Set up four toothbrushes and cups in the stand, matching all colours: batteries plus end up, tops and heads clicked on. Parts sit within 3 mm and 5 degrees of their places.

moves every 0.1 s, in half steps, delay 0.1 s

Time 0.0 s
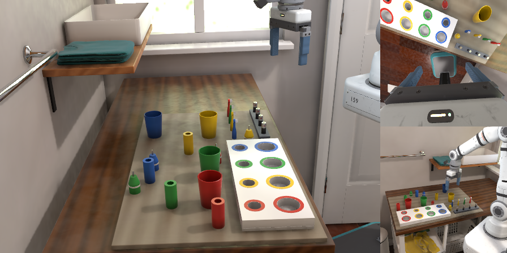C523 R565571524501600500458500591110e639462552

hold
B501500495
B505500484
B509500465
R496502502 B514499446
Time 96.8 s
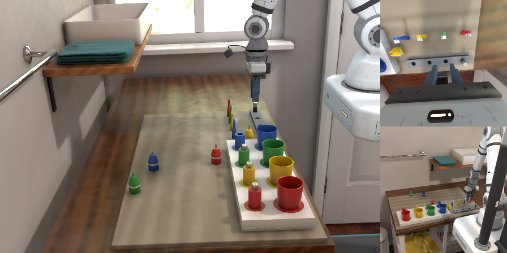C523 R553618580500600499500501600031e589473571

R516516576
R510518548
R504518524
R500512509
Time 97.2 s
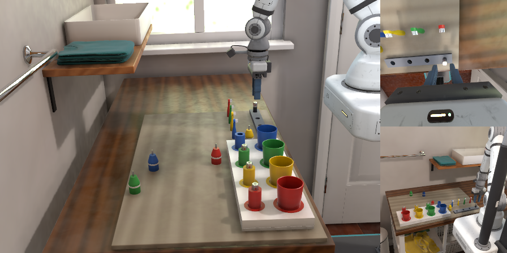C523 R555621591500600499500501600031e587476578

hold
hold
hold
hold
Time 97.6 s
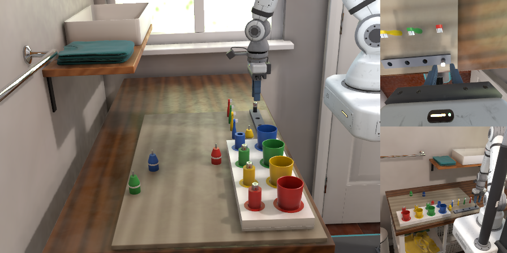C523 R555622591500600499500501600031e587476578

R500512500
R500522500
R500526500
R500522500502500499469
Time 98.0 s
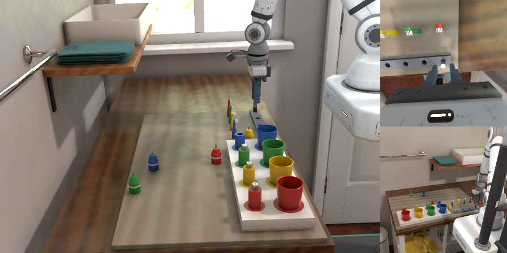C523 R555626591500600499500501600031e584479580

R500514500
hold
R500502500
hold
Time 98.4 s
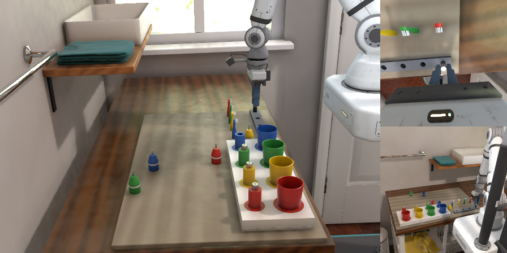C523 R555627591500600500500500600014e582480580

hold
hold
hold
R502484499
R501466497
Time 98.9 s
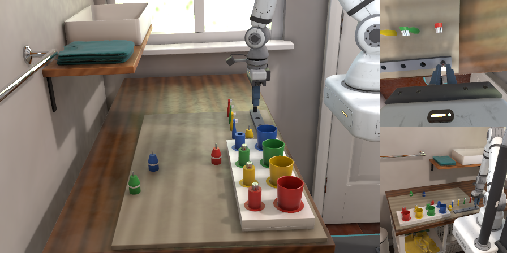C523 R555627591500600500500500600013e583479580

R495446485
R488434468
R479436444
R473448420498500501500
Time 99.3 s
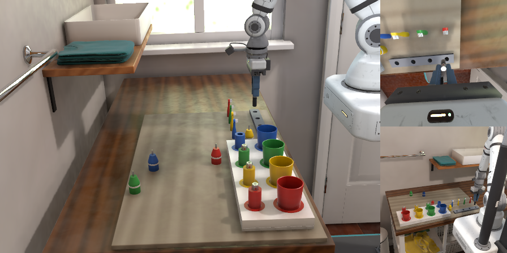C523 R553614585500600501500499600013e592472572

R467464405
R464476398
R463484396
R463488396
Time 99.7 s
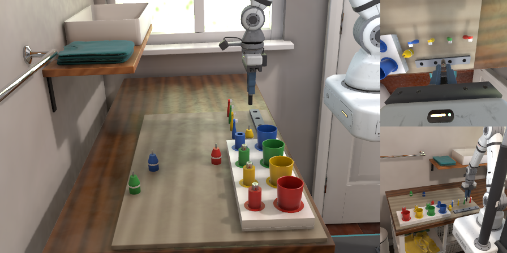C523 R546608565500600501500499600013e595470561

R465490395
R462490394
R462488394
R463488396
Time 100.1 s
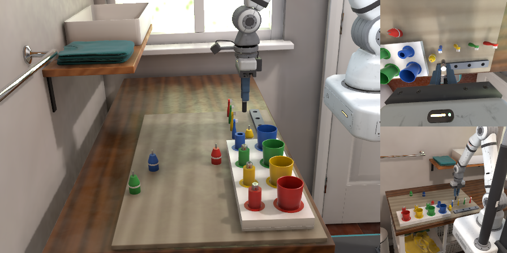C523 R538606543500600501500499600013e592471551

R463490396
R464492398
R468498409
R473504424
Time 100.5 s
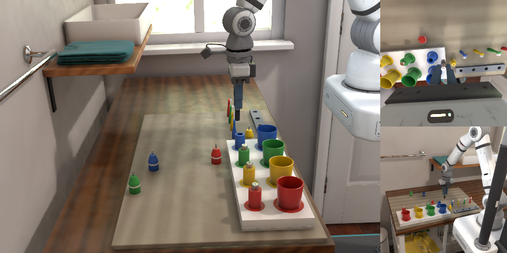C523 R532604524500600501500499600013e590473544

R483514453
R492518477
hold
hold
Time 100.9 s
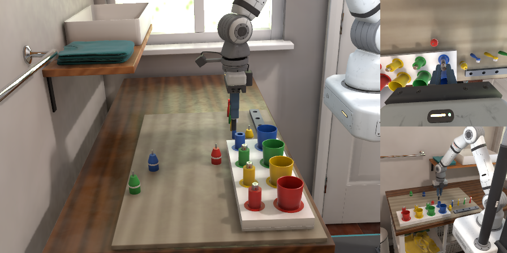C523 R529607516500600500500500600013e585477538

R500500500
hold
hold
hold
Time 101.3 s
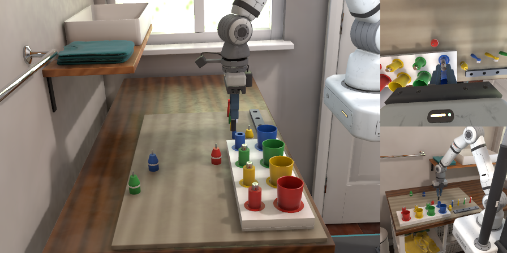C523 R529607516500600500500500600013e585477538

R510500502
R518504501
R522504501
R520506500
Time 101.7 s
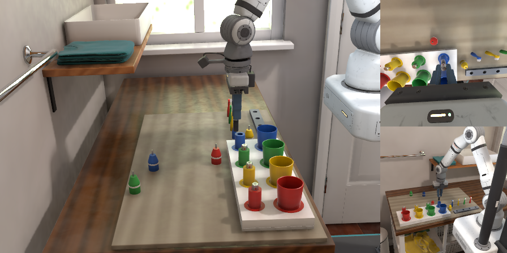C523 R532608516500600500500500600013e586476538

R511508500
R506510499
R503514501
R500518500
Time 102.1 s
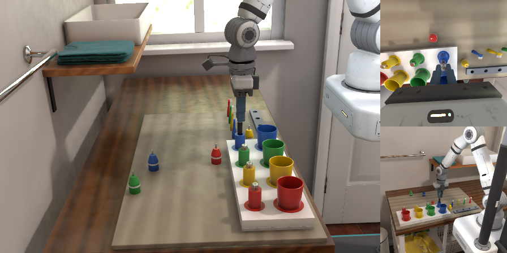C523 R534610516500600500500500600013e586476537

R500514500
hold
hold
hold
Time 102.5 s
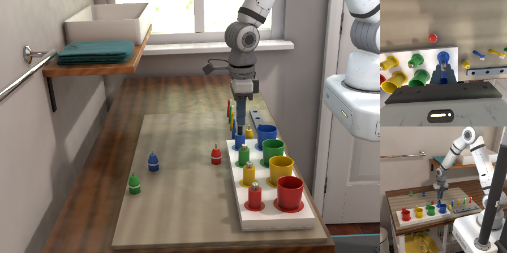C523 R534612516500600500500500600013e585478537

R500508500
R500518500
R500526500
R500528500
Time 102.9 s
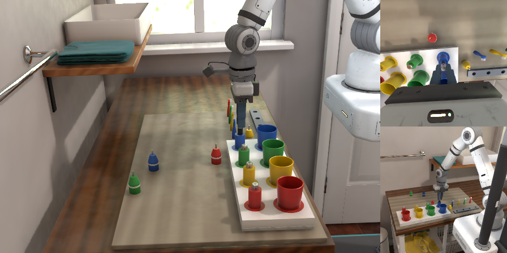C523 R534615516500600500500500600013e582479536

R500524500
R500518500
R500510500
hold
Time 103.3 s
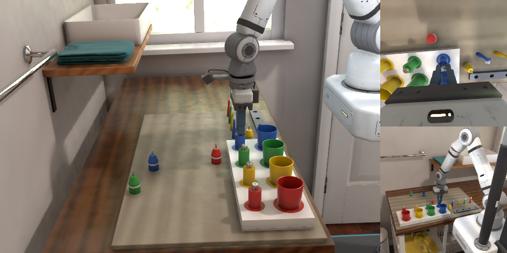C523 R534619516500600500500500600013e580481535

hold
hold
R500500500500500500515
hold
hold
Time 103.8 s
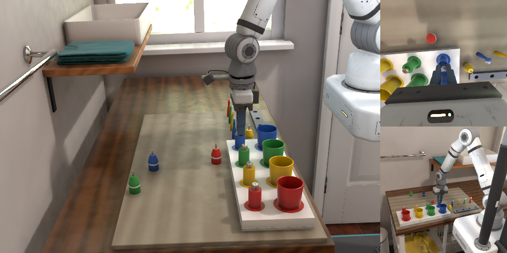C523 R534619516500600500500500600015e580481535

R500500500
hold
hold
R500486500
R497470499
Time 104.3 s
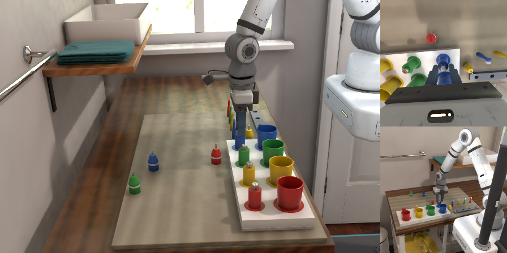C523 R534619516500600500500500600028e580481535

R486454493
R470452487
R452480480
R438512473500500500516
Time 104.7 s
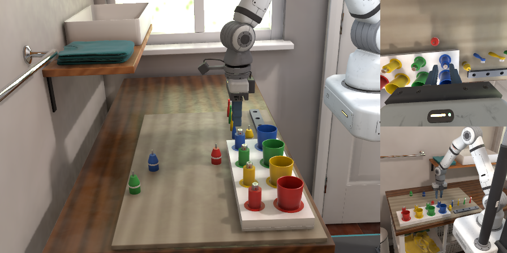C523 R528611513500600500500500600028e582479536

R437538471
R447544475
R469536485
R487524495
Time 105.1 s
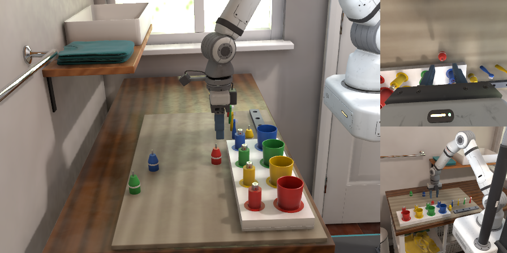C523 R517619508500600500500500600044e572488531

R497512499
hold
R500500500
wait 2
R500516500
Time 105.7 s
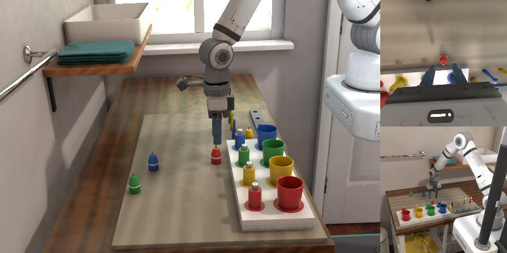C523 R517620508500600500500500600044e571489531

R500534500
R500556500
R500566500
R500556500
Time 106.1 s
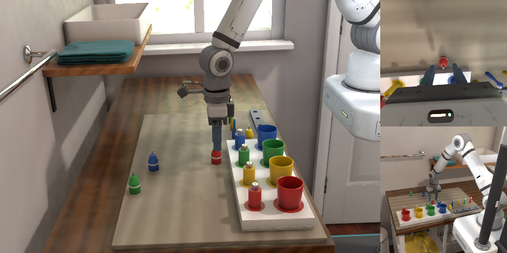C523 R517629508500600500500500600044e566495529

R500536500500500500460
R500516500500500500460
R500506500500500500460
R500502500500500500466
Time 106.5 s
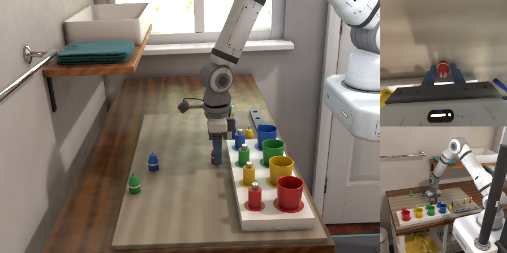C523 R517635508500600500500500600030e563498528

hold
hold
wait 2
R503484497
R503466488
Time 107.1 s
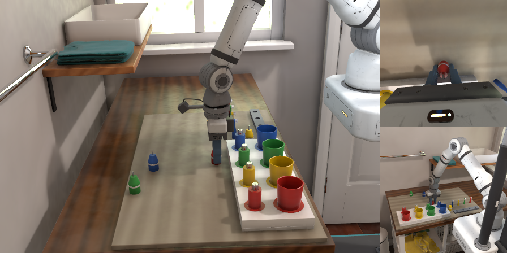C523 R517635508500600500500500600026e563498528

R508446459
R516438432
R520442408
R523450398
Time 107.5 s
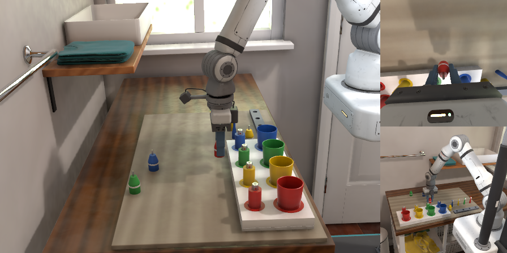C523 R520623496500600501500499600026e572492523

R522458392
R522464392
R524466391
R524466391
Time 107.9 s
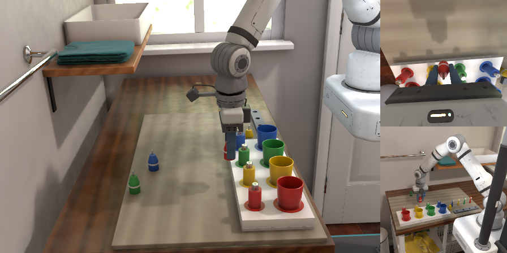C523 R524615473500600501500499600026e578492514

R524466391
R523468394
R521480403
R517496420
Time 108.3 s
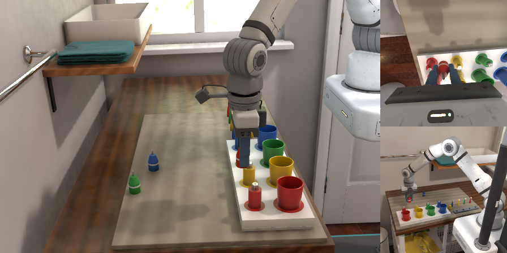C523 R529609451500600501500499600026e582495504

R509512452
R504520479498500501500
R500514496
hold
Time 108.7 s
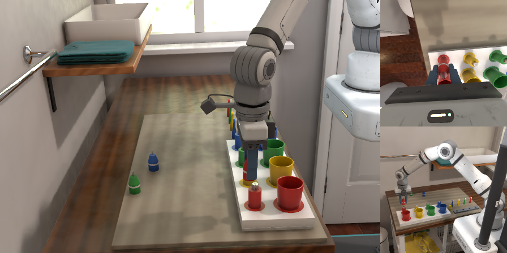C523 R530612445500600500500500600026e582499500

hold
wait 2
R506502499
R513504499
R515504500
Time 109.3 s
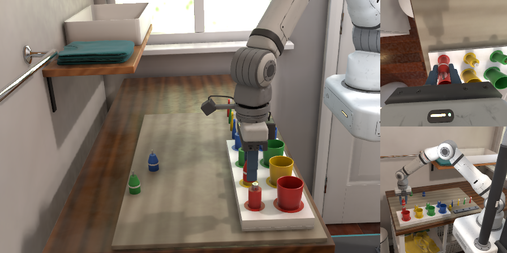C523 R531612445500600500500500600026e583498500

R513506501
R509508500
R504510500
R500512500
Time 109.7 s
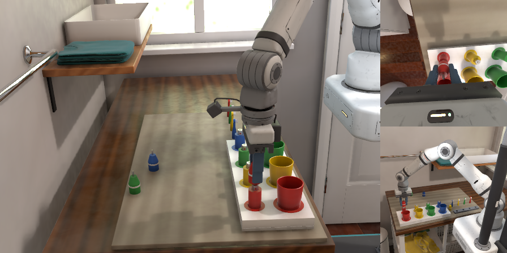C523 R534614445500600500500500600026e583498500

R500516500
R500512500
hold
hold
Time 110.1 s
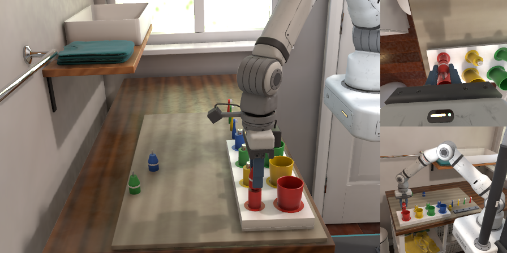C523 R534616445500600500500500600026e583499499

hold
hold
R500506500
R500512500
R500516500
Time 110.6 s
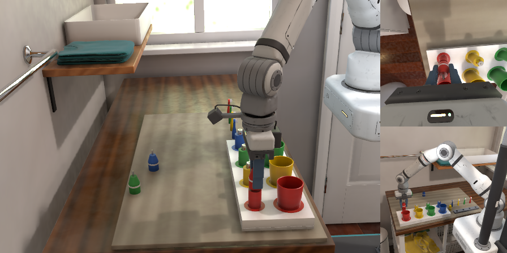C523 R534618445500600500500500600026e582500498

R500516500
R500522500
R500526500
R500526500
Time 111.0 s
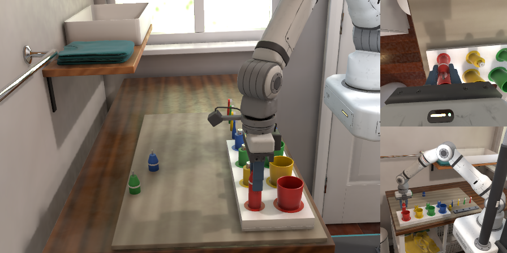C523 R534618445500600500500500600026e582501498

R500524500
R500510500
R501496502
R501492502
hold
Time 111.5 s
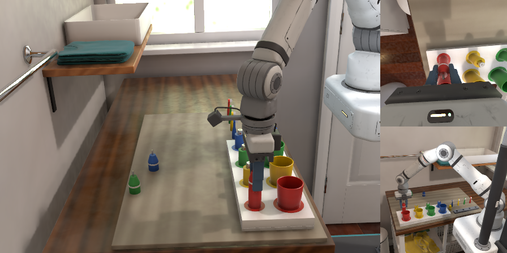C523 R534618445500600500500500600026e582500499

hold
hold
R500504500
R500508500500500500515
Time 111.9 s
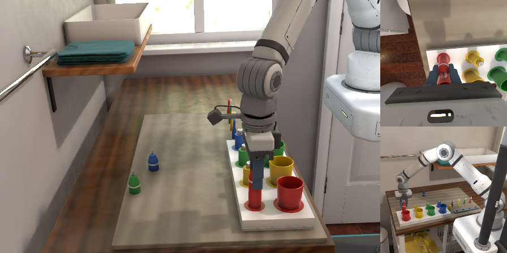C523 R534617445500600500500500600026e582500499

hold
hold
hold
hold
